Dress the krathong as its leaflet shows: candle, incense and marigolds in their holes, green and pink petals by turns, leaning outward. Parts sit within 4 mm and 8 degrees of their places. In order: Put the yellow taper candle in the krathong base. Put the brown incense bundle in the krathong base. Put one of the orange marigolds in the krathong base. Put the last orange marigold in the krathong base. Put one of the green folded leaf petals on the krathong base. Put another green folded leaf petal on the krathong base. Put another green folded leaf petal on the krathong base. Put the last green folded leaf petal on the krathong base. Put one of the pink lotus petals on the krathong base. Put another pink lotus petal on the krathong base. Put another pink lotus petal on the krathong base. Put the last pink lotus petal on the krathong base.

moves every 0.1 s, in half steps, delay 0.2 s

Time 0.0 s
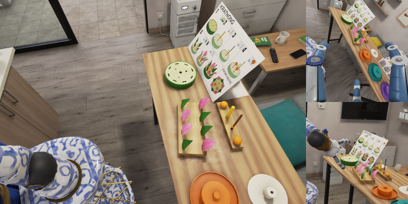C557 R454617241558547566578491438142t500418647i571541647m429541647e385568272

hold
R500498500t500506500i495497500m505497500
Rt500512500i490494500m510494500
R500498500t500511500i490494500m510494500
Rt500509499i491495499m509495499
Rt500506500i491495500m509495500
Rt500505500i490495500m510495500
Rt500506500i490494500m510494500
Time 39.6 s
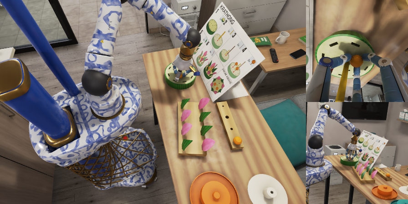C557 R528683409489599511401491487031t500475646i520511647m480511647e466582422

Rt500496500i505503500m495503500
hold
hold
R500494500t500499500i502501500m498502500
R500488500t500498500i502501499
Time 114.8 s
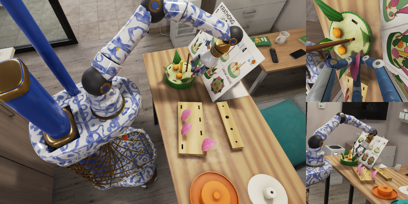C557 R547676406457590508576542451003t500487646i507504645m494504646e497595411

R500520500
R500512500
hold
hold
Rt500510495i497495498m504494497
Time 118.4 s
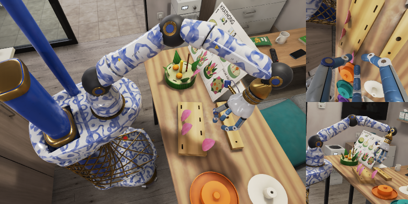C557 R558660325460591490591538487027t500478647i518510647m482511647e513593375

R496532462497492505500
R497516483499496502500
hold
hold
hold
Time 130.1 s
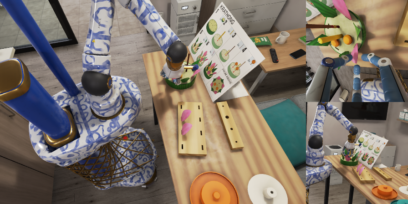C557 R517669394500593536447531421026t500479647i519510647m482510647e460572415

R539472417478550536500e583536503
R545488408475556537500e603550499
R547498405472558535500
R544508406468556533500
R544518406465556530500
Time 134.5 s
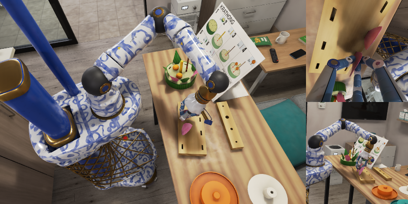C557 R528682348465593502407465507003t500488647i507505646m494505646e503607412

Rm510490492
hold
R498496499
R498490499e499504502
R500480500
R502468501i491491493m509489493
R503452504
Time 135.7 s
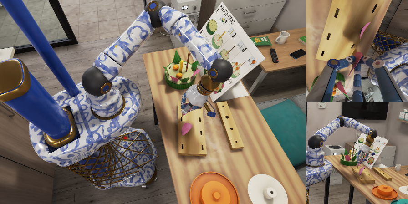C557 R528668351467594501406467504002t500488647i507505645m494505646e498600413

R515406570505472476500e418450527
R515404574505470476500e418456522
R513412578503470479500
R514424585500470482500
R517442597498470486500
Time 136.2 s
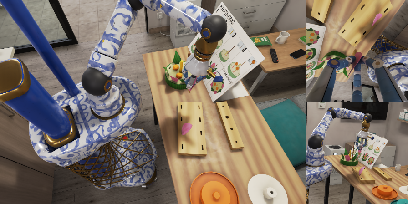C557 R532644367488599501403488480003t500488647i507505645m494505646e478586420

R519464612495470488500
R519482625493468492500t500513493i493491494m508489493
R518494631491468496500
R514506630491468500500e481532529
R512516622488470505500
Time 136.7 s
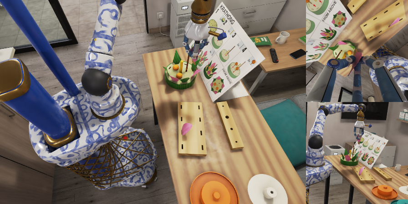C557 R536630393501600495411498454003t500488647i507505645m494505646e462585427

R509534605489472508500t500514493i494491495
R507556581488472512500
R506578561488472514500
R506594547489474517500e520552523
R504598538489476517500m507489494e523558522
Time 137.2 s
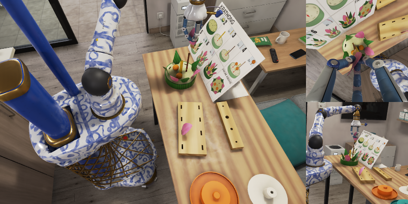C557 R539637422498599484427488433003t500488647i507504645m494504646e461594433

R501596534489478519500
R502590528491482518500
R502576519494486513500
R500556509497492505500
R497536505i495491496m507488494
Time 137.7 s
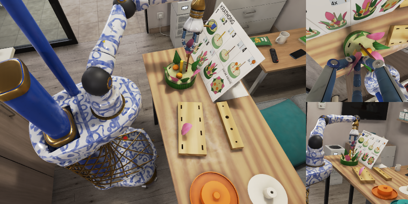C557 R540661432487595471446469422003t500488647i507504645m494504646e467608438

R499518502502500501500
hold
hold
hold
hold
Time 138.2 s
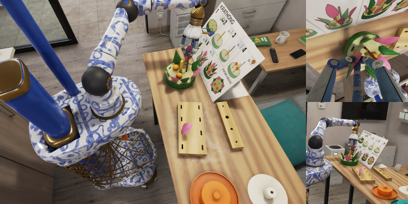C557 R540670433485594470450466420003t500487647i507504646m494504646e469612439

hold
R500500500
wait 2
R499502497503500499500
R500504496507498499500
R498506495510498498500
R498510495510498498500t500515492i495491495m506489494
R500514496507500499500e494506504
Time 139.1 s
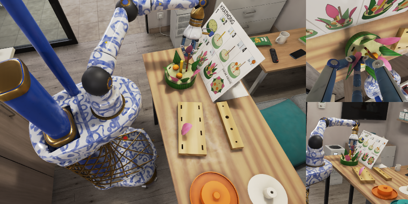C557 R540670433486595472450469419003t500487647i507504646m494504646e468611439

R499518497504500500500
R501516498
R500510500
hold
hold
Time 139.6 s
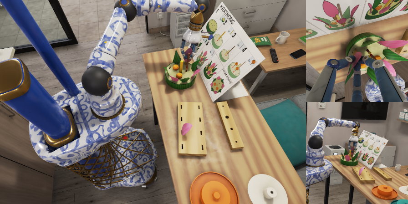C557 R540674432486596477450474417003t500487647i507504646m494504646e467612440

hold
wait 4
R500510500
R500518500
R500522500
R498520499
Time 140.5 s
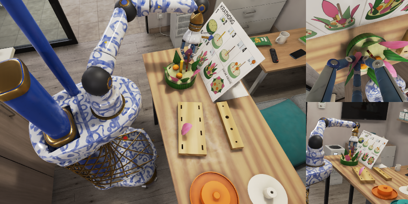C557 R540675432486596477450474417003t500487647i507504646m494504646e467612440

R498514499
R500504500
hold
hold
Rt500512494i496494497m506493496
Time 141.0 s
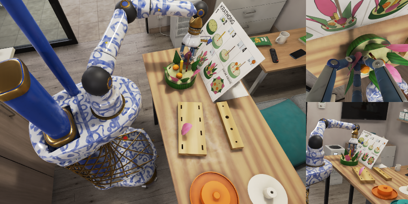C557 R539679432486596477450474417003t500487647i507504646m494504646e467614440

R500498500t500504498i499498499m502497499
R500496500t500499500i501500500m499500500
Rt500499500i501500500m499500500
Rt500499500i502501500m498501500
Rt500498500i502501500m497501500
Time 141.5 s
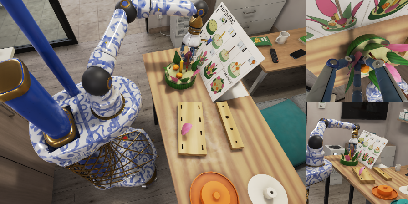C557 R540679432486596477450474417005t500485648i508505646m493505647e467614440

Rt500495499i506503500m493503500
Rt500491499i509505500m489505500
Rt500495499
hold
R500498500t500501500
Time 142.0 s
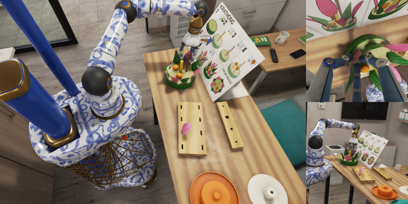C557 R540679432486596477450474417021t500478647i515509646m485509646e467614440

R502494501
R503488504
R505478509
R509468513
R513454520
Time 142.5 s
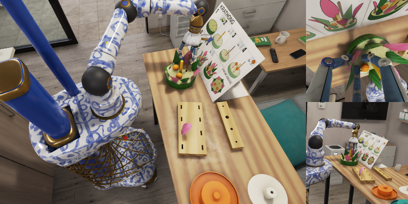C557 R540677433486596477450474417027t500478647i518511646m481511647e467613440

R515440523501500498500
R514424522502502496500e513476486
R511414510504504493500e504468487
R505416485508510484500e478458491
R502426454511516474500
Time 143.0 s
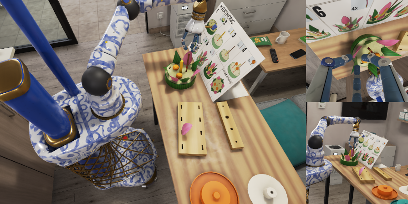C557 R543662438488597478449475418027t500478647i518511646m481511647e470608437

R499452420514524467500
R498476390518528462500
R496490371523532462500e439468497
R495496364523532467500
R494500361520534477500
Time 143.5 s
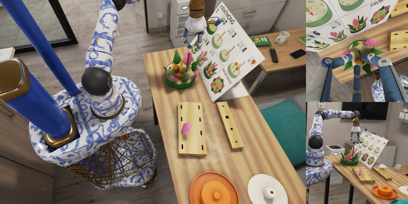C557 R544649420512599492431502427027t500478647i518511646m481511647e458597436

R493500361518534486500
R493500361517534497500e548466466
R491500360514534507500
R490502361510534516500
R487500362507534526500
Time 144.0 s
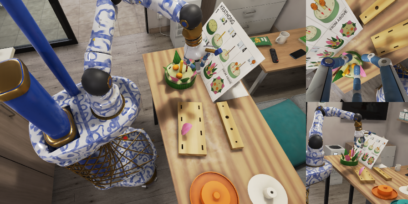C557 R543648385525597505415524454027t500478647i518511646m481511647e458587429

R485500361503534535500
R485500361499536542500e624512420
R485504372495534547500e621532421
R486510384492532547500e615544420
R489528410490526542500
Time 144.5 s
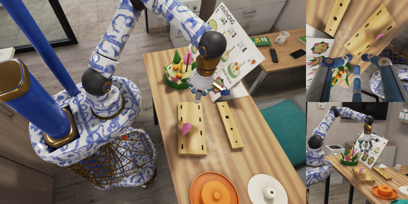C557 R538649349498600506401499484027t500478647i518511646m481511647e485583412

R491548436492520534500
R494568466493512523500
R495576487495508515500
R499562497496504509500
R502540501
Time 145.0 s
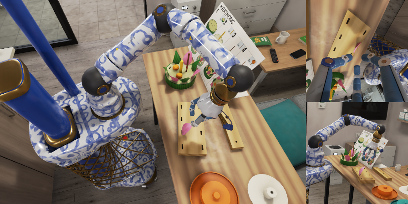C557 R535660331468595503405468503027t500478647i518511646m481511647e507595396

R500518500497500501500
hold
R500500500
hold
hold
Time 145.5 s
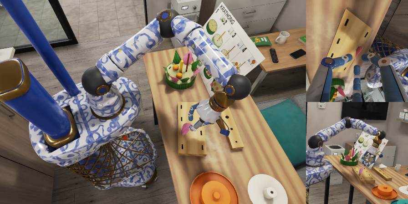C557 R535667331465594501406465505027t500478647i518511646m481511647e510601397

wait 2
R496508500500502500500
R491516500
R482528500502502501500
R477538502501504503500e504520511
R472542502e503520513
R474540503e500516513
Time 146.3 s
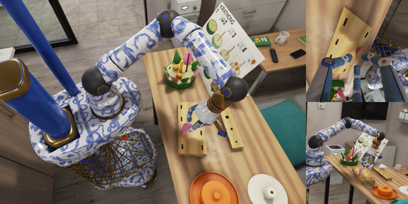C557 R533671331465594502407465506027t500478647i518511646m481511647e510602397

R477534502e499512511
R484528501
R491520500
R494512499
hold
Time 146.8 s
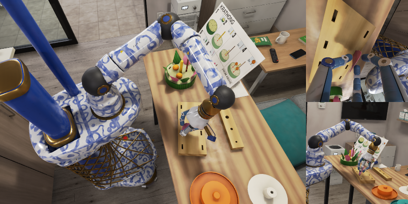C557 R527680332464593503407464507027t500478647i518511646m481511647e511606400

hold
hold
R500500500t500505500i497498501m504497500
hold
Rt500505500i496498500m505497500
Rt500505500i495497500m505498500
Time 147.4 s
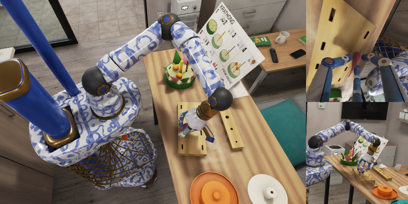C557 R526682332464593503407464507025t500479647i518511646m482510647e511607400

Rt500505500i495497500m505498500
Rt500505500i495497500m505497500
Ri495497500m505497500
Rt500500499i494496499m500499499
Ri494496499
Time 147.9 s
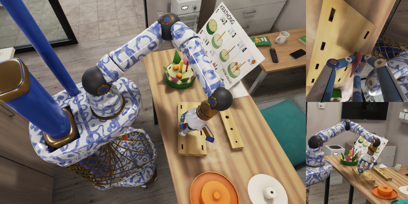C557 R526682332464593503407464507011t500487647i512507647m489507647e511607400

Rt500500499i496497499m499500499
Rt500507498i496497497m507496497
Rt500512495i491494493m513493494
Rt500514494i488491491m515491492
Rm511491493
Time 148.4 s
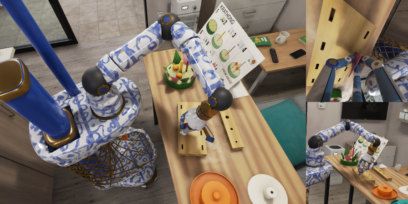C557 R526682332464593503407464507007t500486647i507505647m490506646e511607400

Rm509491494
Rt500511494
Ri489490492
hold
hold
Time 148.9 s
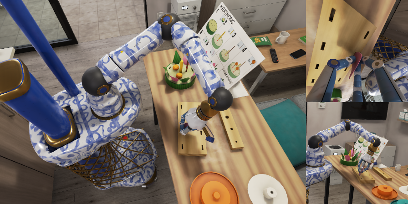C557 R526682332464593503407464507003t500488647i506505646m494505646e511607400

R500494500
R500484500i490490492m508490493
R500468500
R499456502501498498500
R502444510502492496500
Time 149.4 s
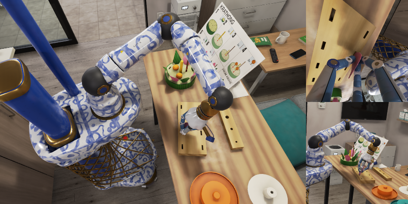C557 R527681332464593503407464507002t500488647i506505646m494505645e511606400

R503440521506484492500
R506444543510468485500t500513494i491491493m507490494e449448531
R507448563514452476500e428438543
R506454579515440469500
R505460580514436467500
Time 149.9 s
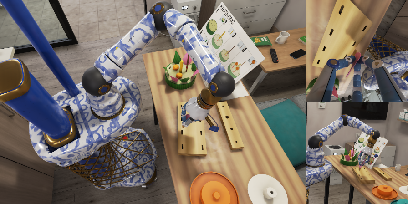C557 R527667336470595502405471494002t500487647i506504646m494504645e503596404

R503460584510432465500i492491494
R502462588506432465500e377444533
R498468590502430465500e375458532
R496476594496428467500
R493486597490428471500t500514493m506490495
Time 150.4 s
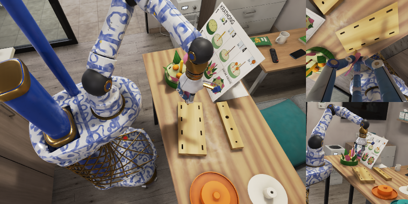C557 R529656358499600503420501440002t500487647i506504646m494504645e475578414

R490494602485426475500
R486498607478424480500
R481500607474424485500i493491495
R479500608470424492500
R476500604470426498500
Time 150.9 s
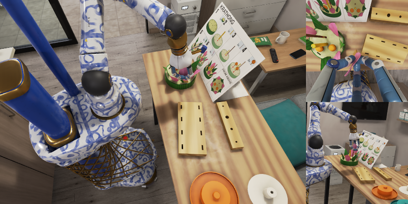C557 R528653383523597500476506403002t500487647i506504646m493504645e443575421

R473500605467426504500e437526511
R470500603465426507500e448526510
R467504600466428510500
R467510591468432511500i494490494m505490495
R470530570474444512500
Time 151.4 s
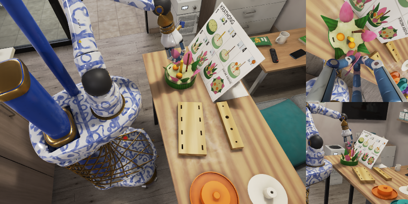C557 R522653411528595489542477412002t500487647i506503646m493504645e423582425

R477550551480458510500
R489562526488474505500
R496564509496486503500
R498550499
R501530498
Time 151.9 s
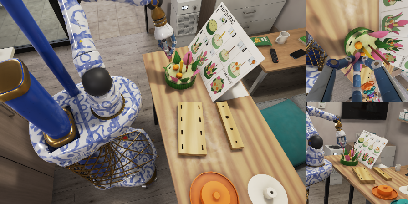C557 R515662427527594480577466447002t500487647i506503646m493503645e419586427

R501512498
Rt501515492i494491495
hold
hold
hold
